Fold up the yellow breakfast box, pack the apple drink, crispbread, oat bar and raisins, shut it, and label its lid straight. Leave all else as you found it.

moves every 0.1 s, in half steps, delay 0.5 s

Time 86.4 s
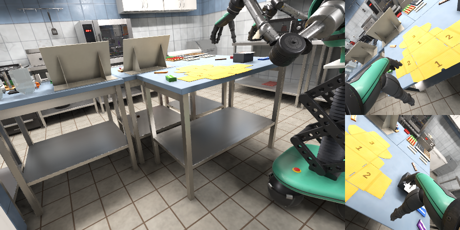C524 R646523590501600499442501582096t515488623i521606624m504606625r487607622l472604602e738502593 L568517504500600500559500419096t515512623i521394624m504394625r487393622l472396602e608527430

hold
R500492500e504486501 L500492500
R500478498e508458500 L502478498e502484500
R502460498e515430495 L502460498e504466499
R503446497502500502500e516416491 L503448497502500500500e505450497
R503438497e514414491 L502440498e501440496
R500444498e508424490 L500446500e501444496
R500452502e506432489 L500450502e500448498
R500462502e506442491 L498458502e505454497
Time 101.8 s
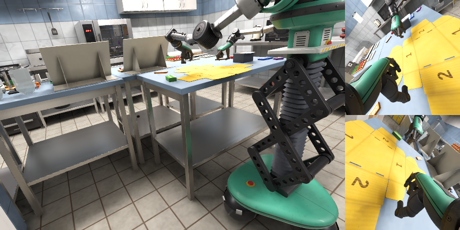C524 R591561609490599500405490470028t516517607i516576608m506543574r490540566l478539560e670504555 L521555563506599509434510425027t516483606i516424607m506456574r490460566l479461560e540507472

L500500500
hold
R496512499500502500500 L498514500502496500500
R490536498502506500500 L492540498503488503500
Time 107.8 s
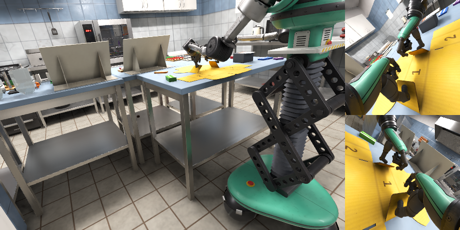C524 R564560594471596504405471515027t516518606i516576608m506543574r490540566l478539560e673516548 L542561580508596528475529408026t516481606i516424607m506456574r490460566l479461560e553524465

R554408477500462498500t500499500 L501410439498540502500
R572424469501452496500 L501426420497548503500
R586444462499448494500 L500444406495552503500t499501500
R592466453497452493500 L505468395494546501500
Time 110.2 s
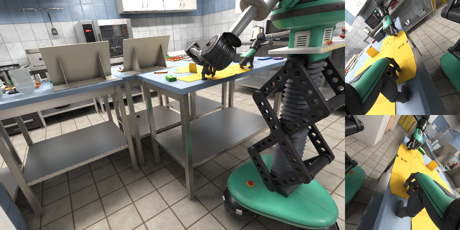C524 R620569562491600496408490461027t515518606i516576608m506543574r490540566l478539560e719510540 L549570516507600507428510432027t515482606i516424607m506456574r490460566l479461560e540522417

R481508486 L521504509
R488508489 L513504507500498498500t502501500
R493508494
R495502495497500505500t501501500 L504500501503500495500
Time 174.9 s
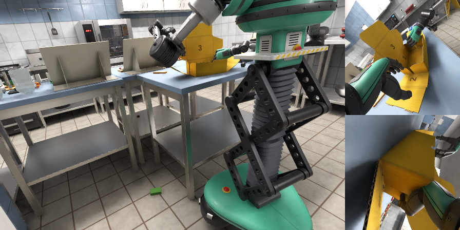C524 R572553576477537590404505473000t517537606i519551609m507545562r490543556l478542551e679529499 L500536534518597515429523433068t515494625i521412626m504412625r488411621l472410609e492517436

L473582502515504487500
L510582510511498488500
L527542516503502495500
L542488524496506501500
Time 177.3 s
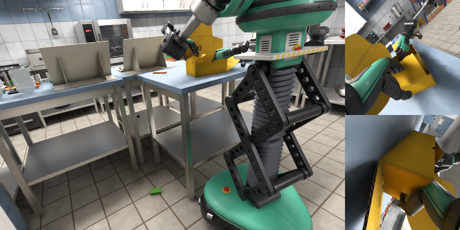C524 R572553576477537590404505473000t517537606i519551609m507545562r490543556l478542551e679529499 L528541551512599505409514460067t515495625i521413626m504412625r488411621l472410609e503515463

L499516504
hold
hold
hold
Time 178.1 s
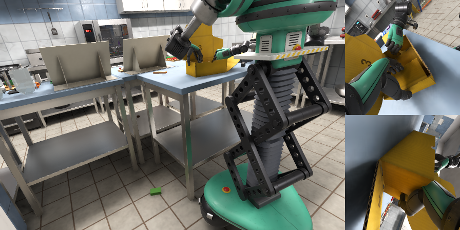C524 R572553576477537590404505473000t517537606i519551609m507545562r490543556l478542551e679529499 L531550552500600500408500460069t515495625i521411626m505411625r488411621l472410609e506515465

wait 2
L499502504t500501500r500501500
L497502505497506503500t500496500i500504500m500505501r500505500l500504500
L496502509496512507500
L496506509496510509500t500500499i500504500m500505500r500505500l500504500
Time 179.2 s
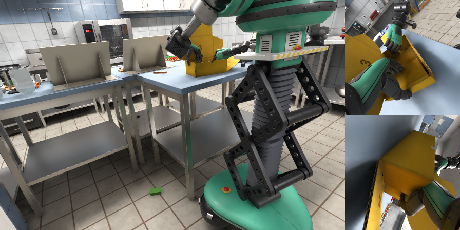C524 R572553576477537590404505473000t517537606i519551609m507545562r490543556l478542551e679529499 L530550553497600499406497465064t515493625i521415626m504414626r488415621l472414609e507513468

L496518501t500493500i500503499m500502499r499502500l500501500
L494516501t500492500
L494516501t500491500i500503500m500502500r500502500l500501500
L493514503t500494500i500505500m500504500r500504500l500503500
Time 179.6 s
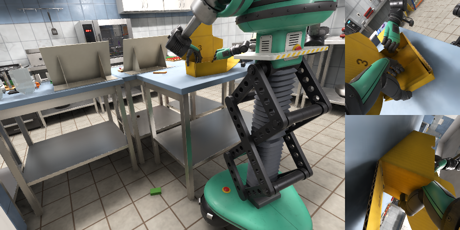C524 R572553576477537590404505473000t517537606i519551609m507545562r490543556l478542551e679529499 L529552553494600498406493466062t515495625i521419626m504417626r488421621l472420609e507513468

L495510503t500495500i500506500m500505500r500505500l500504500
L497508503t500495499i500507499m500505499r500505500l500505500
L498508502t500495499i500507499m500505499r500505500l500505500
L496510501t500495500i499507500m500505500r500501500l500504500
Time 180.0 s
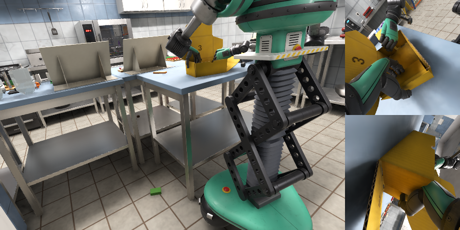C524 R572553576477537590404505473000t517537606i519551609m507545562r490543556l478542551e679529499 L528555553493600498406493466053t515489625i521422625m504420625r487424621l472423609e507514467

L496510501t500496500r500501500l500503500
L495510503t500496500i500506500m500503500r500501500l500503500
L495510503t500495499i500506499m500504500l500504500
L497508503t500495499i500506499m500504500l501504500
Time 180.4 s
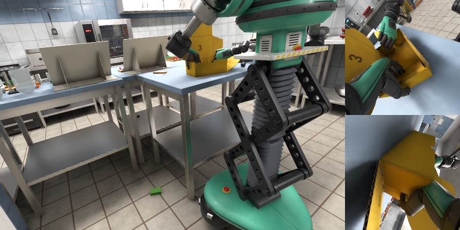C524 R572553576477537590404505473000t517537606i519551609m507545562r490543556l478542551e679529499 L528557553493600498406493466041t515482624i521427625m504426625r487429622l472428609e507514467

L498508502t500495499i500506499m500504500r500501500l501504500
L498508502t500494499i500506499m500503499
L498508502497500503500t500493499i500506499m500503499r500501500l500502500
L499508504496500507500t501492499i500505499m500503500r500501500l500502500
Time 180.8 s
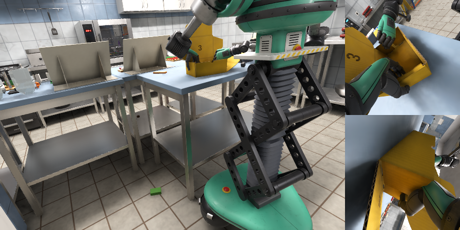C524 R572553576477537590404505473000t517537606i519551609m507545562r490543556l478542551e679529499 L527558552493600498406493466032t515478624i521432625m504430625r487431622l472432609e507514467

L501508504496500509500t501491498i499505499m500503500r500502500l500502500
L499508504496500509500t501490498i499506499m500503500l500502500
L500510502t501489498i499507499m500503500r500502500l500502500
L498512502500500502500t501487497i500508498m500504499
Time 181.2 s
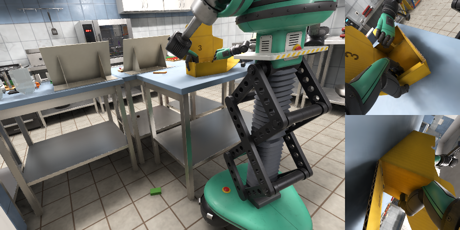C524 R572553576476537590404505473000t517537606i519551609m507545562r490543556l478542551e679529499 L526560552493600498406493466024t515475623i521436625m504435624r487432622l473437609e507515467

L494514501504500493500t501486497i500508498r501502499
L490516500506500483500t501484496i500508498r501502499
L488518499507500477500
L488518499507500477500t501483495i499510497m500505498
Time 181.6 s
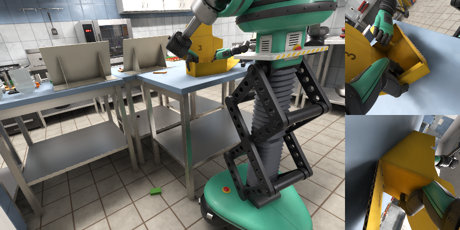C524 R572553576477536590404505473000t517537606i519551609m507545562r490543556l478542551e679529499 L526560552487599495407487466021t516473623i521438625m504437625r487434622l473439609e507514468

L488518499507502477500
R503534503 L487518501507504477500t502483495i499513496m501507498l500501500
L487516501506506475500
L489516502505510477500t502483495i500515495m500508497r500501500l500503499
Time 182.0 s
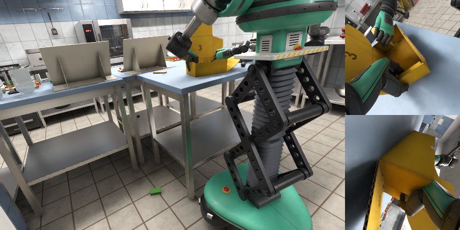C524 R572553576477536590404505473000t517537606i519551609m507545562r490543556l478542551e679529499 L526560552495600499406495466019t515472623i521438625m504437625r488436621l473440609e507515466

L491516502503512484500
L495514503501512496500t501482495i499518494m500510496l501504499
L501514504495510513500
L505514505492510527500t500483494i499518493m501509496r500501500
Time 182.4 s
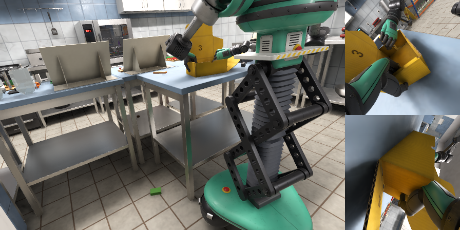C524 R572553576477536590404505473000t517537606i519551609m507545562r490543556l478542551e679529499 L525560552511599505406512468017t516469623i521437625m504437625r488437621l472439610e507516465

L505514505493508523500t500482494l499500500
L503514505495504511500t501479492i499518493m501508497r500502500l499500500
Lt501479492
Lt501478491i498516494r500502500
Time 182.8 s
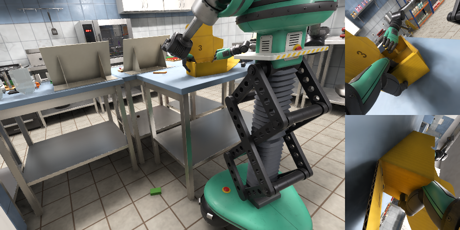C524 R572553576477536590404505473000t517537606i519551609m507545562r490543556l478542551e679529499 L524561552519598506405520476010t517465622i521440625m504440624r488437621l473442609e508515467

hold
L502510502507498504500t500483493i500513495m500504499
L502506500521496509500t499489496i501510496m499503499e479524454
L505504497532494511500t499493498i501508498m499502500
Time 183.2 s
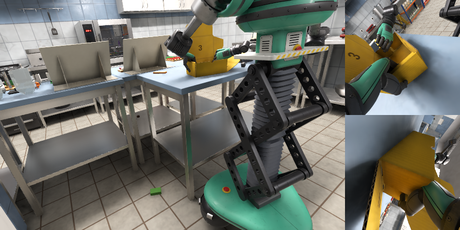C524 R572553576477536590404505473000t517537606i519551609m507545562r490543556l478542551e679529499 L524561552507600502402507479004t517463622i521444624m505445622r488439621l472443609e508513469

L505504495536496512500t498496499i500506498m500501500
L503506497536496512500t498497499i500505498r499499501
L503508497536498512500t498497499i500504498m500500499l500499500
L502508498536498512500t499498500i500503499
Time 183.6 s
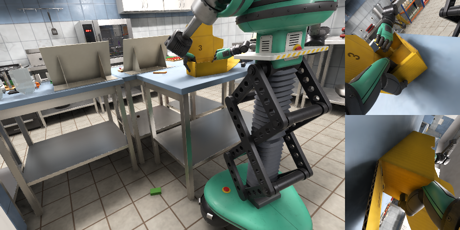C524 R572553576477536590404505473000t517537606i519551609m507545562r490543556l478542551e679529499 L524561552505600505403506479004t517463622i521444625m505445623r488440621l472443609e506515465

L502508498534500512500t499496500i500504500m500501500r500501500
L500512500526500510500m500501501
L500520502515500505500t500496499
L499524504t501495499i499505498m500502500
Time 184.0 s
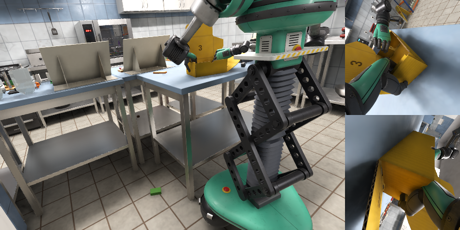C524 R572553576477536590404505473000t517537606i519551609m507545562r490543556l478542551e679529499 L524561551496596529403503477006t515466623i521445624m504445624r488440621l472443609e503521452

L499524504l500499500
L499526504i499505499
L497528503i500504499
L497528503
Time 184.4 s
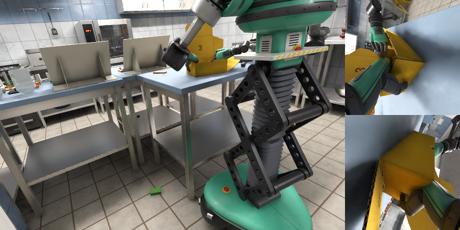C524 R572553576477536590404505473000t517537606i519551609m507545562r490543556l478542551e679529499 L525562551489587548403500477006t514466624i522445625m504445624r487440621l472442609e502525444

L497528503l500499500
hold
hold
hold
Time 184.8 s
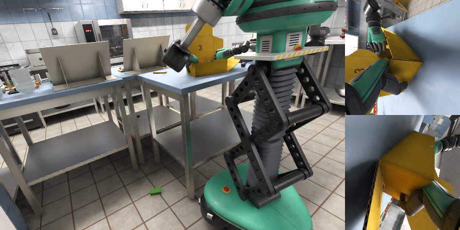C524 R572553576477536590404505473000t517537606i519551609m507545562r490543556l478542551e679529499 L525563551489587549403501477006t514467624i521446625m504446624r487441621l473441609e503525444

hold
L497518503
L497514503
L497522503l500499500
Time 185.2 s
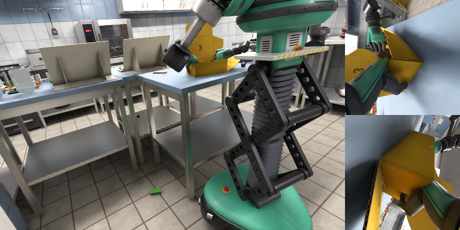C524 R572553576477536590404505473000t517537606i519551609m507545562r490543556l478542551e679529499 L525563551489587548403501477006t514467624i521446625m504446624r487441621l473440609e503525444

L497530503t502495499
L497532503
hold
Ll500499500
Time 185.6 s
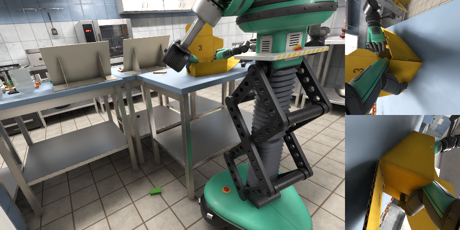C524 R572553576477536590404505473000t517537606i519551609m507545562r490543556l478542551e679529499 L525563551489587548403500477006t514467624i521446625m504446624r487441621l473440609e503525444

hold
hold
Rt501506497i501494496 Lt502487496i499507498m500502500r500501500
Rt500500499i500499500 Lt504475490i499513494m500505498r500503499
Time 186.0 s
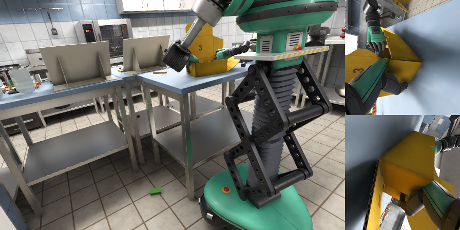C524 R572553576477536590404505473000t517537606i519551609m507545562r490543556l478542551e679529499 L525563551489587548403501477006t514468624i521446625m504447624r487441621l473439609e503525444

Rt500499500i500501500 Lt505466484i499518491m501508496r501504499l500501500
Rt500498500i500502500 Lr501504499
Rt500498500i499503500 Lt505466484i499519491
Rt500497500i499503500 Lm500508496
Rt501492501i499511500m500499504r500500503l501498502 Lr500501500
Rt500486500i498515499m500498507r500499504l500499502 Li498519491r500501500
Rt500485499m500499508r500498507l500498505
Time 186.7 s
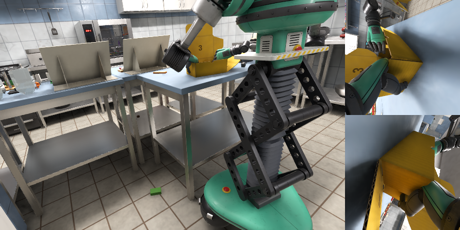C524 R572553576477537590404505473000t516536606i519552609m507545562r490543556l478542551e679529499 L525564551489587548403500476004t514466623i519447625m505448624r488444621l473439609e503525444

Rt500488499m500500506l500500504
Rt500493499m500500505r499501503l500499502
Rt501496499r500500502l500500502
Rt501499499r500500502
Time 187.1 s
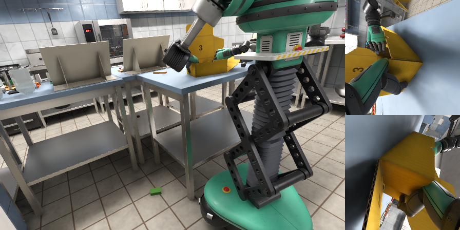C524 R572553576477537590404505473008t517529607i518560609m507544565r490543558l479541552e679529499 L525564551489587548403501477003t514466624i522447625m505447624r488446620l473439609e503525444

Rr500499502
Rt500501498l501500501
Rt500501498r500499501l501500501 L496530501
Rt500502499
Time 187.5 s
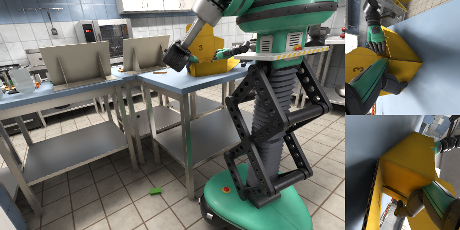C524 R572553576477537590404505473025t517516607i517569608m507543573r490542563l478540556e679529499 L525564551489587548403501477003t514465623i521447625m505447624r488446620l473439609e503525444

Rt500501499l500500501
Rt500501499l500499501
hold
Rt499501500
hold
Rt499501500
Rt499501500
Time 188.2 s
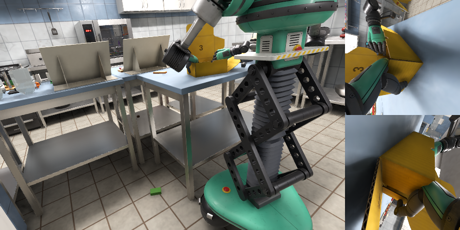C524 R572553576477537590404505473021t518520605i517569608m507543574r490540566l478539560e679529499 L525564551489587548403501477003t514465623i521447625m505447624r488446620l473439609e503525444

Rt499501500
hold
R503508505 L496524501
R505468505509500504500t499500501 L496516501
R513436505499502506500e518488500 L496510501
R531424501478504507500e535468518
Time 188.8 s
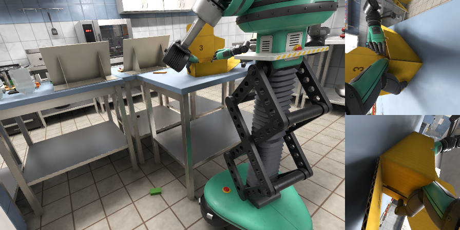C524 R572553576477537590404505473020t517521606i517569608m507543574r490540566l478539560e679529499 L525564551489587548403501477003t514465623i521447625m505447624r488446620l473439609e503525444

R544438493460504506500t501502500
R551452491452506506500t501503500
R553460491448506505500
R553462493446506504500
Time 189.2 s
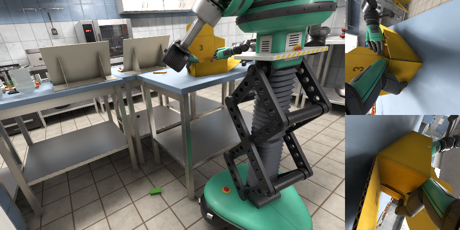C524 R574547576477537590404504474020t516521606i517569608m507543574r490540566l478539560e681528499 L525563551489587548403500477003t514465623i521447625m505447625r488446620l473439609e503525444

R553462493446506503500
R553462493446508503500
R553462493446508504500
R554462496444506504500
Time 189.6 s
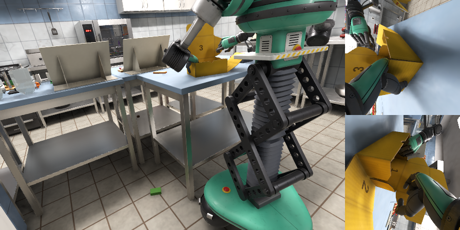C524 R584537574478561576403492478018t517524606i517569608m507543574r490540566l478539560e690518505 L525563551489587548403500477003t514465623i521446625m505447625r488446620l473439609e503525444

R542472497456504503500
R522486501477502501500
R504498501
hold
